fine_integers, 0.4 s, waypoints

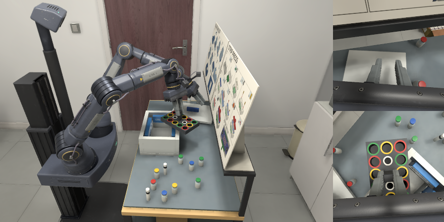R 549 -26 198, 23 -21 -95, -67 -74 0, 18. L 676 212 124, 65 -17 -74, -25 -97 0, 27. Base. Camera 559 -954 774, -7 85 -52, 100 7 -2
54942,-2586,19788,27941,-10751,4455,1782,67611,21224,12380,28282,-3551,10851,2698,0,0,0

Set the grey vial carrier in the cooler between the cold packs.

48458,-590,19696,24274,-16528,3888,0,67597,21213,12390,28287,-3554,10853,2698,3,-6,4
